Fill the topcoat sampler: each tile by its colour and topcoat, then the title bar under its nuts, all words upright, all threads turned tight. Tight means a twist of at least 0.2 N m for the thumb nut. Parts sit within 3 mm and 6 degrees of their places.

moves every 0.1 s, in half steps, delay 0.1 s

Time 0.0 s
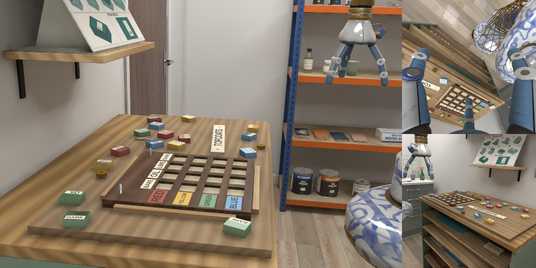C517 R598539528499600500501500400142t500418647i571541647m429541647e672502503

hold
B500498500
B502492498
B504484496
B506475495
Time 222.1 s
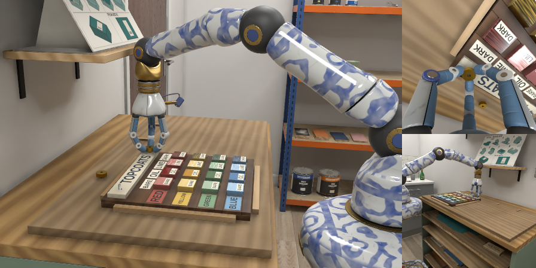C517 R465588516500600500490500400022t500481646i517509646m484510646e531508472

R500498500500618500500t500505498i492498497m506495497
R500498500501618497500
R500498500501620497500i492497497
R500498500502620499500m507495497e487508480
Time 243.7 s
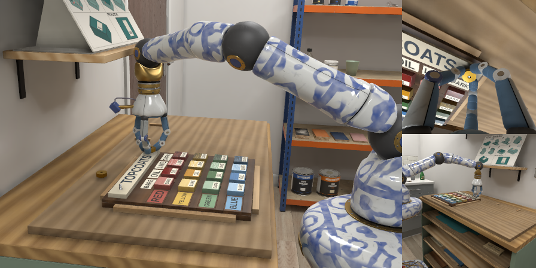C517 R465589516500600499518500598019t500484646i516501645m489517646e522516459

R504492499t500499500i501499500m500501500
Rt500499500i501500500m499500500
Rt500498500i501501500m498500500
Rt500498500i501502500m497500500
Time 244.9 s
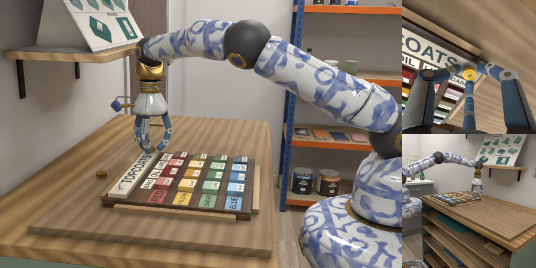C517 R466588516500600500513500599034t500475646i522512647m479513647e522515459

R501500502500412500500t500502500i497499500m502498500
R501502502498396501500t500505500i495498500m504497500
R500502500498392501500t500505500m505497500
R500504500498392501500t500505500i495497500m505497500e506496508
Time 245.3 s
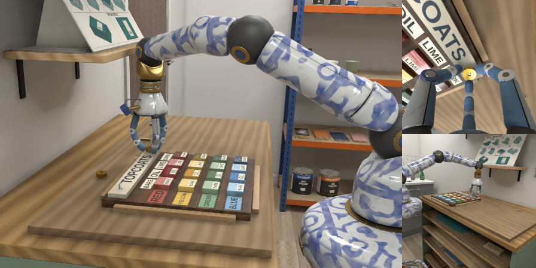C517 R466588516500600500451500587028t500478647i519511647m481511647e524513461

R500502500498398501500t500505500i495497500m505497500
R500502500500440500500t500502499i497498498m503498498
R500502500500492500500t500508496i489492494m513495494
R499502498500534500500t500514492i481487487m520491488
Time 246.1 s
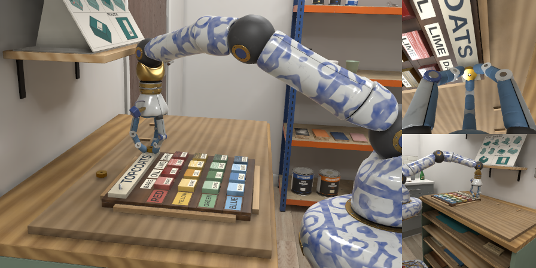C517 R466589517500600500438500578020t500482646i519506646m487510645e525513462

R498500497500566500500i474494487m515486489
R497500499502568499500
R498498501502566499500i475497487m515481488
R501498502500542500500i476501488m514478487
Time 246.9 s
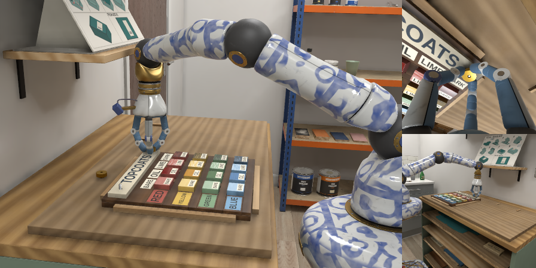C517 R465589516500600500495500600019t500483645i517501645m489515645e523515460

R503496501t500505498i493500497m505493497
R504492502t500499500i501500500m500501500
Rt500499500m499501500
R501494502t500499500i500502500m498501500
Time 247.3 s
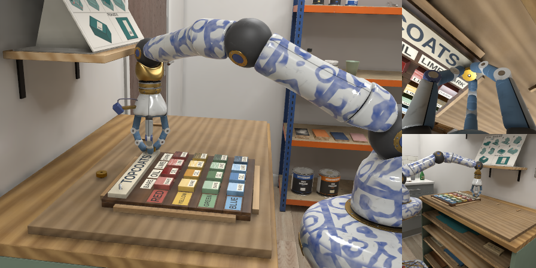C517 R466588516500600500495500600022t500481646i519500645m489516646e523514460

Rt500499500i500502500m497501500
Rt500495499i503505500m495502500
Rt500493500i504507501m493499501
Ri504511501m493498501
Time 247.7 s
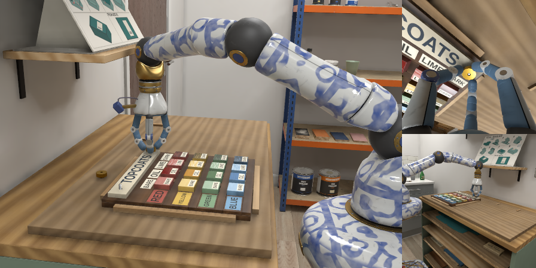C517 R466588517500600500495500600028t500478646i522503645m485517646e523514460

Rt500499501i500508501m495496501
R500500500498492501500
R500500500498478501500t500501500i498501500e499502498
R500500500500446500500m499499500
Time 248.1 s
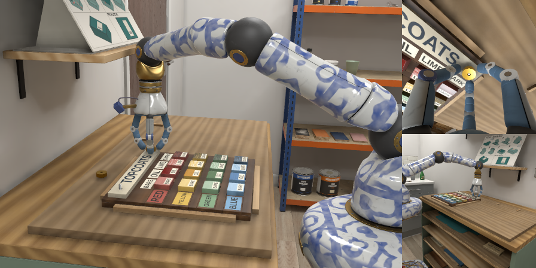C517 R466588517500600499491501600034t500475647i523512647m479513647e523514461

R500500500500412500500t500502500i498499500m501498500
R501500502498394501500t500508500i494497500m504497500
R501502502499392503500t500510500i491495500
R500502500499392503500t500505500i496498500m504497500
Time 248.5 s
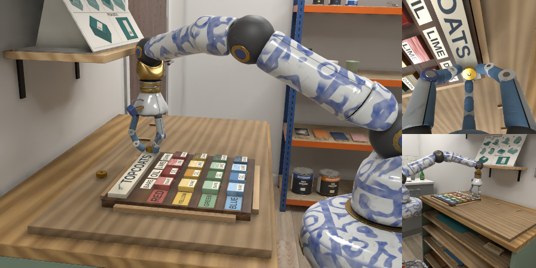C517 R466588517500600499432500573028t500479647i519511647m481511647e524513462

R500502500500398500500t500499500i500500499m504497500
R501502502500440500500i501499499m505497500
R500502500500492500500t500508497i491494496m507497497e498504497
R501500497500534500500t500516493i482489491m513493492e493506490
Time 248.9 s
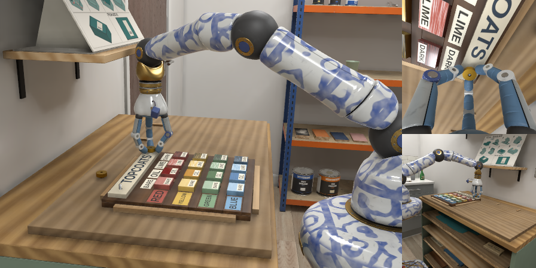C517 R466588517500600500403500526024t500480647i519511647m484509647e526511465

R501500497500558500500t500516493i480488490m516491490
R500500500500566500500t500514494i482491491m515491491
R501500502499566498500i481494491m514489491
R500500500499566498500t500514494i478495490m515485490
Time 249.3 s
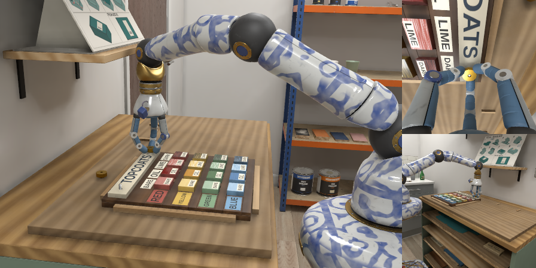C517 R466588516500600500422500562020t500483646i518506646m487512646e525512463

R500500500502568499500t500516492i475495488m515482488
R500500500502568499500t500518491i473495486m515479487
R500500500500564500500i472496486m512477487
R501500502500542500500i473498487m510474488
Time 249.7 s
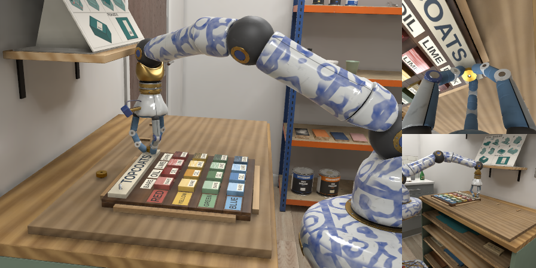C517 R465589516500600499461501592019t500483646i516504645m490516645e524513462

Ri475501489m509472488
R504498502502504499500i475502489m509470487
Ri475504489
hold
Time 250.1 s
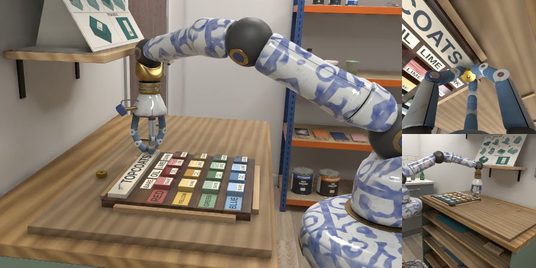C517 R465589516500600500473500596019t500483646i515503645m488516646e524514461

Ri474505488
R505500504500510500500
R505500504500520500500
R504500502500524500500e496506493
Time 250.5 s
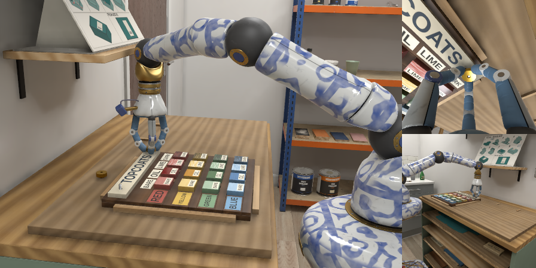C517 R465589516500600500477500597019t500483646i516504646m483509646e524514461

R504500502500522500500
R504500502500516500500
hold
hold
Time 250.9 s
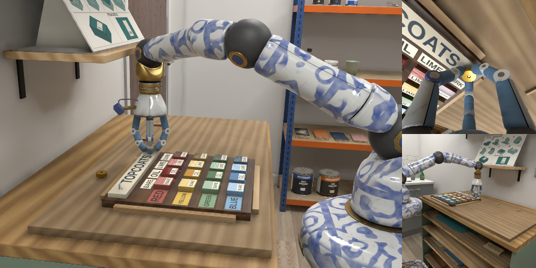C517 R465589516499600500489500599019t500483646i516504646m483510646e523515460

R502500503499486498500t500514493i478502491m515482489
R501500502499472498500t500506498i493500498m506493497
R501498502500478500500t500499500i501500500m500501500
Rt500499500m499501500
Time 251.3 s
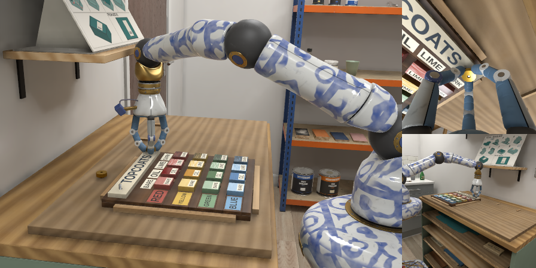C517 R465588516500600499477501597020t500483647i516504646m482510647e523515461

R501494502t500498500i501501500m499501500
R500486500i501502500m498501500
R502480499t500495499i504504500m496502500
R502478492502498499500t500492499i506507500m495503500
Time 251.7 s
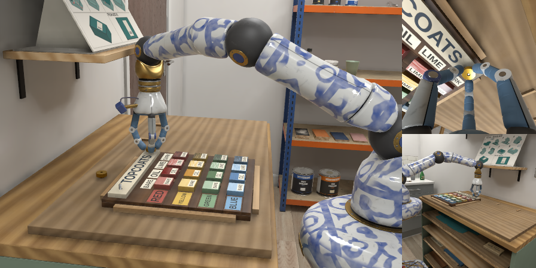C517 R465587516500600500476500597025t500480647i518505646m481511647e523514461

R502480470506488501500t500493500
R503486443512478499500t500498500i501504500m499500500
R504492408518466498500t500497500i503504500m497502500
R499498383524456496500t500497500e526454377
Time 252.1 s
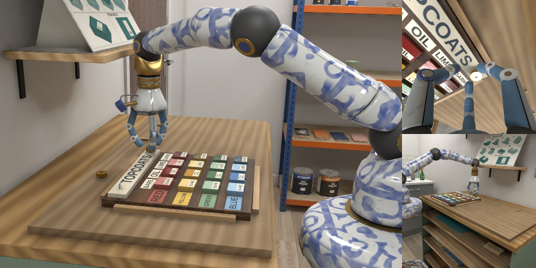C517 R466583508500600506465494593037t500474646i523512646m477513647e525509453

R488500369527450494500i503503500e525470375
R468498375529448490500e516494394
R430500419528448488500e484536439
R399502471527452487500
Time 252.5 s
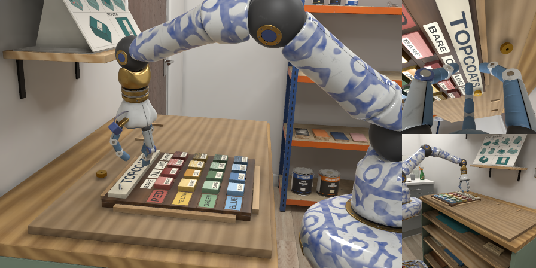C517 R461583482498597526432480571043t500470647i526515646m474515647e530502429

R398504520524456486500
R414504545520464487500
R448510541513476491500
R474514527507486496500
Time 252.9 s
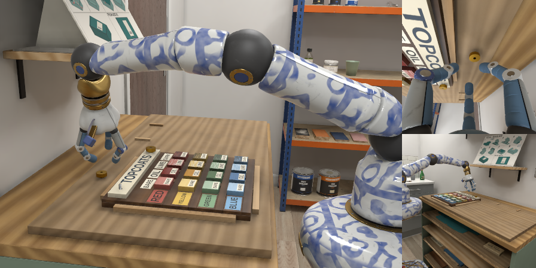C517 R441583486499591542413478544044t500470647i526515646m474515647e520519432

R491508511
hold
R499500503501500502500
hold
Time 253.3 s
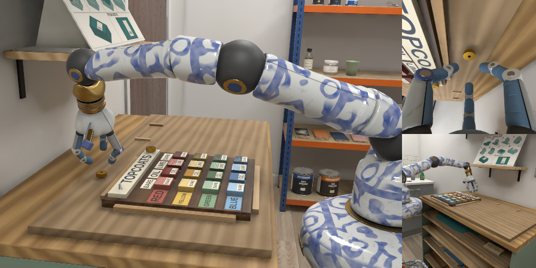C517 R439585488498590543411479540044t500470647i526515646m474515647e517523436

hold
R500502500
R500508500
R501520502
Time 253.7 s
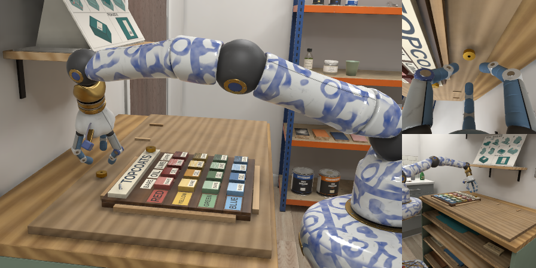C517 R439585488497590544411478540044t500470647i526515646m474515647e517523435

R501530502503500501500
R500534500
R500532500503500501500
R501522502
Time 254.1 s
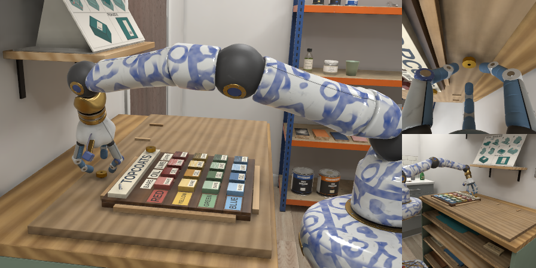C517 R439592488497589545411477540044t500470647i526515646m474515647e517525434

R500512500
hold
hold
Rt500504500i496497500m504497500
Ri492495500
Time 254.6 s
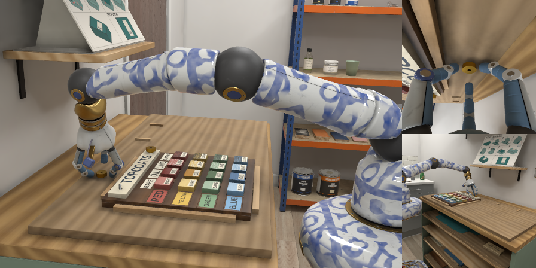C517 R439594489497589545411477540043t500471646i526515646m474515647e516526433

Rt500505500i496498500m504497500
Rt500505500i496498500m505497500
Ri497498500
Rt500501500i498499500m502499499
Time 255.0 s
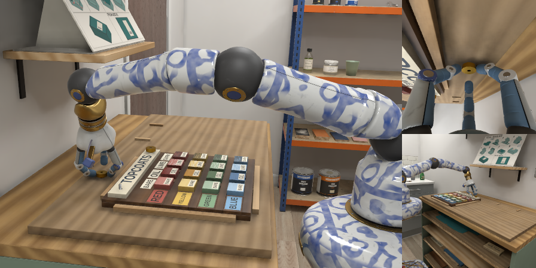C517 R439594489497589545411477540032t500476646i521512646m479512647e516526433

Rt500503499i495497498m504498498
hold
Rt500504499m504498499
Ri497497499
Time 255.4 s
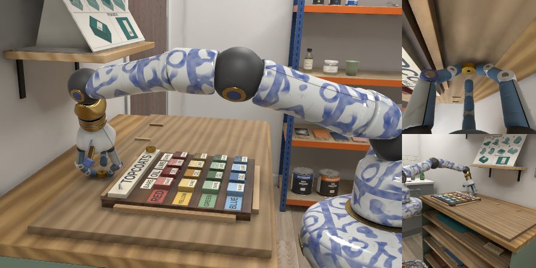C517 R439594489497589545411477540026t500477646i518511646m483510645e516526433

hold
hold
hold
R500490500
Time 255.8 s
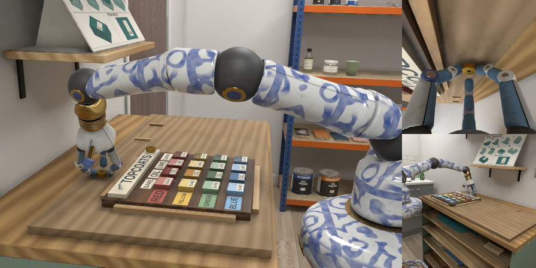C517 R439594489497589545411477540024t500478646i518511646m485509645e516526433

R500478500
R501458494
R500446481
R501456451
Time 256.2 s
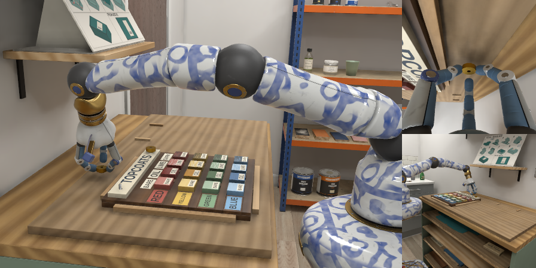C517 R439589488497589545411477540024t500478646i518511646m485508645e517524434

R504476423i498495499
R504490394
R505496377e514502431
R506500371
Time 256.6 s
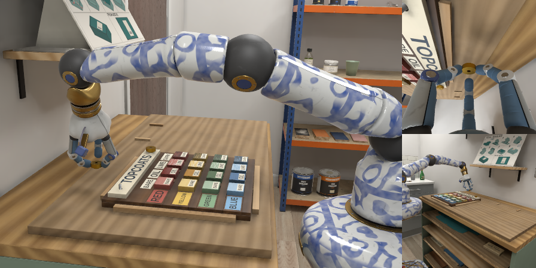C517 R439583473497589545411477539024t500478646i519511647m485508645e520520425

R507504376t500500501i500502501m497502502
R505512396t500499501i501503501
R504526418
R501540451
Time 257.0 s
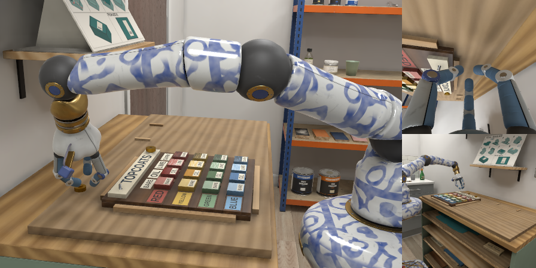C517 R441584447497589545411477539023t500480647i517509646m484510646e523522412

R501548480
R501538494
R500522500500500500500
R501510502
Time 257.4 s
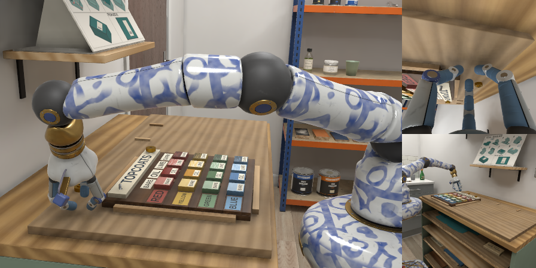C517 R441593440497589545411477540025t500480647i517510647m483510647e523526409

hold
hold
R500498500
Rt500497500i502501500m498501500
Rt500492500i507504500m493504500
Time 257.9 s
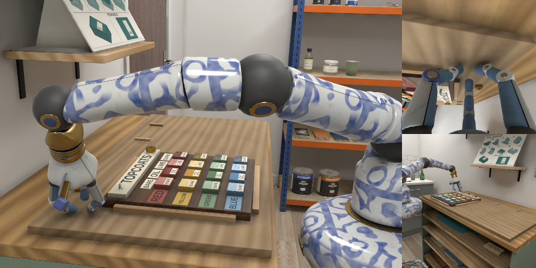C517 R441594440497589545411477540025t500480647i518510647m483510647e523527409

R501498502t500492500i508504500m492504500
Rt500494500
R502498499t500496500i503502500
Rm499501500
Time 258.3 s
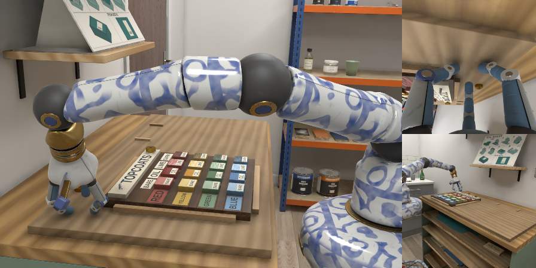C517 R441594440497589545411477540040t500472647i524514647m475514647e523526409

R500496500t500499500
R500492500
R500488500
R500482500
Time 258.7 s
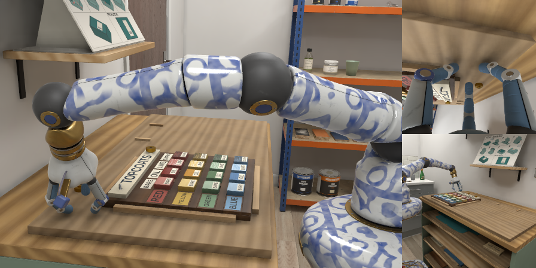C517 R441593440497589545411477540043t500470647i525514647m475515647e523526409

R501476502497500499500
R501468502493502500500
R500464500486502500500
R499474498476500499500
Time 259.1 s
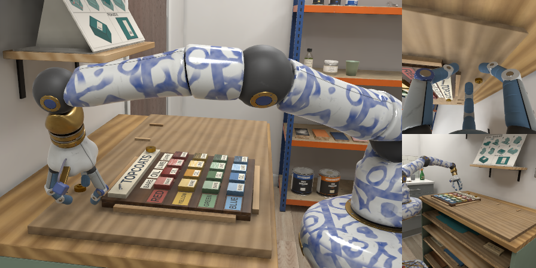C517 R441587440497591542411478541043t500470647i525514647m475515647e524523410

R499490498467500498500t500503500i498499500m502499500
R499496498463502498500t500503499i496498498m504497498
R500498500463502498500t500502500i498499500m502499500
R502498499466502499500t500502499i497498499m504498499
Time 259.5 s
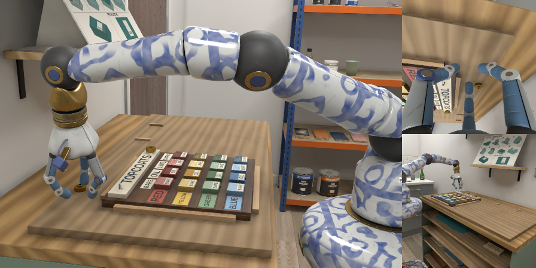C517 R441585439499598519411490545038t500473646i523513646m477513646e523518418

R502500499470502498500t500502499i497498499m503498499
R500502500480502499500t500500501i501500500m499501500
R500506500490500499500t500499501i502501501m498501501
hold
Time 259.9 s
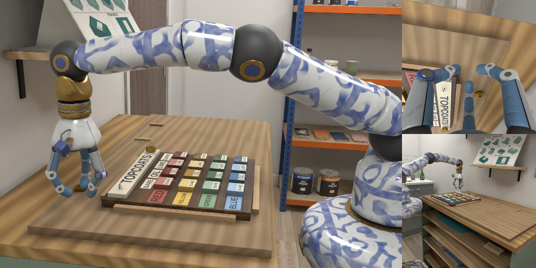C517 R441585438500600501412499548034t500474646i521512645m479512646e522516426

R500502500
hold
hold
R500490500
R500482500
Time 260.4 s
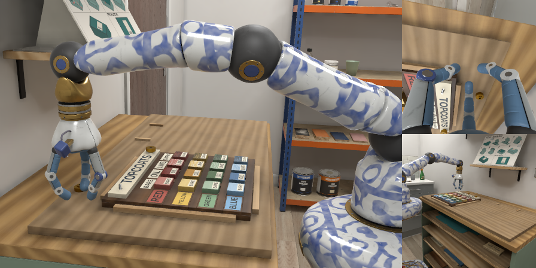C517 R441586438500600500412500547038t500473647i523513646m477513647e521516427

R501478502
R501478502
R500486500
hold
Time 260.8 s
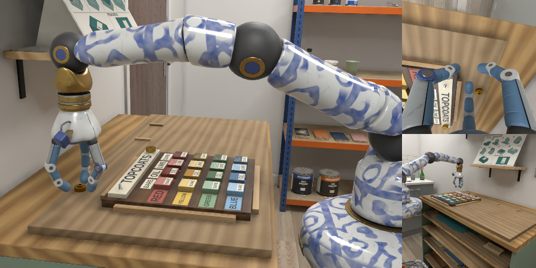C517 R441581438500600501412500547038t500473647i523513646m477513647e522515428

hold
Rm499500500
Rt500492502i507504502m493504502
Rt500478505i522513505m480511504
Rt500459504i529517505m469518505
Rt500455499i538522499m462522499
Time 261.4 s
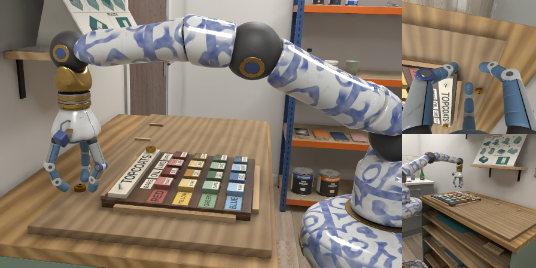C517 R441581438500600501412500547053t500465649i530517649m471517649e522515428

Rt500469496i525514497m475515497
Rt500483495i518511495m482511495
Ri510506496m490506496
Rt500499499m493504498
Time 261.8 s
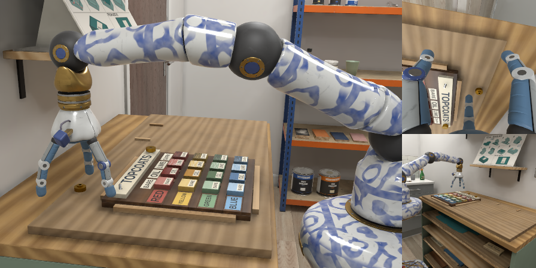C517 R441581438500600501412500547135t500422648i564537649m436537649e522515428

Rt500503500i501500499m500500499
R499500503500502500500t500515500i494496500m506496500
R499500503500506500500i490494500m510494500
R498500508501512502500t500510499i490494499m509495499
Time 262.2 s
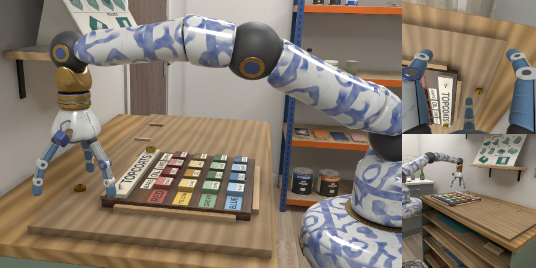C517 R441581438500600501412500548139t500424647i568539647m433539647e522516428

R497498514501518502500t500505499i491495499m509495499
R495498518504526502500i490495500m509495500
R493500522505530504500t500503500i489494500m510494500
R494500523505532504500t500505500i489494500m511494500
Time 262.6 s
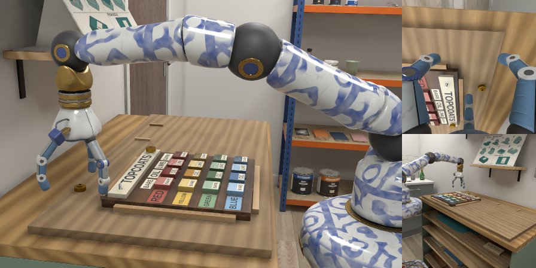C517 R441581441499600502419498559112t500436647i555532646m444532646e521516428

R492500524503532505500t500507500i489494500m510494500
R492500524503532505500t500508500i489494500m510494500
R494498523503532505500t500508500i489494496m510494497e495508496
R494498523503532505500t500508500i490494492m510494494
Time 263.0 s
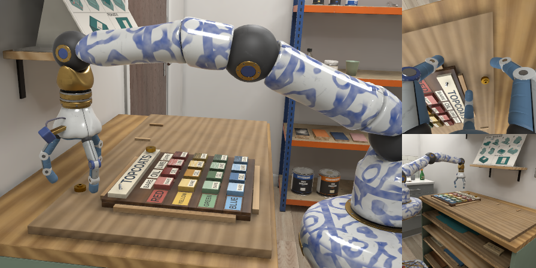C517 R439581446497600505436494577089t500443647i543525646m456525647e521517429

R493500522503532505500t500508500i490494488m510494490
R492500524503532505500t500509500i490494490m511493489
R494500523503532505500t500511494i496497494m509495491
R494500523503532505500t500512490i497498497m504498495
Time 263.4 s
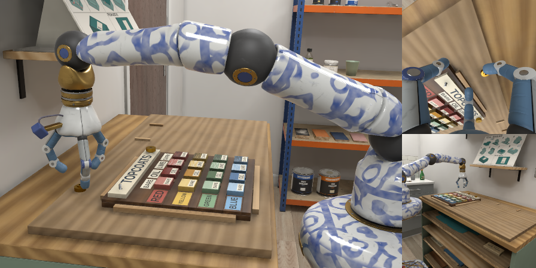C517 R437581451495600508457490590062t500453647i529517635m469517637e520518429

R494500523502532506500t500512487i498499499m502499498
R494500523502530506500t500510492i501500500
R494500523502530506500t500504501i498499499m504498499
R494500523503532508500t500496504i499499500m501500500
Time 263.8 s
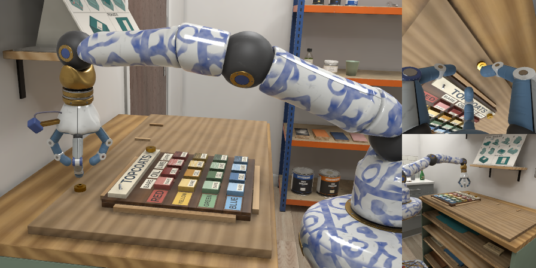C517 R436581456493599511480488597046t500468634i526515633m474515632e519520431

R492500524503532508500t500499499
R493498522503532508500t500503495
R493500522502532506500t500502497i498499499m501499500
R494500523500532507500t500501499i497498499m503498499
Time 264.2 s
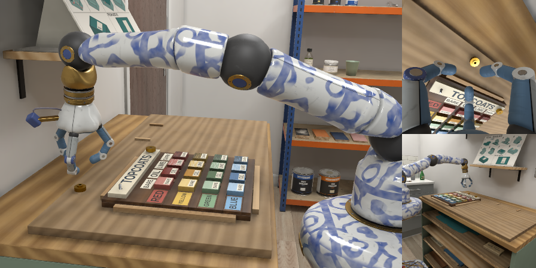C517 R434581461490599514504486599044t500468635i525514633m475515632e519521432

R494500523501530509500t500502499i500501500m499500500
R494500523501530509500t500501498i498499499m502499499
R494500523501532509500t500500499i502501501m498501501
R494500523502528506500t500501500
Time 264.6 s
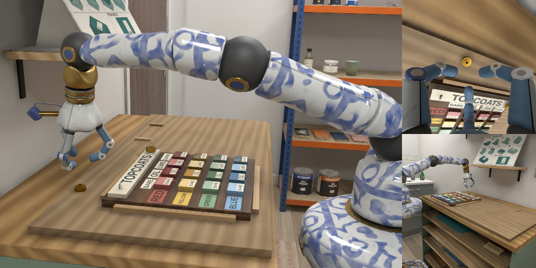C517 R433581466488598517528487595041t500470633i524514632m476514632e518522433

R495498518502522506500
R497498509501516504500
R498500504499508503500
R499500503
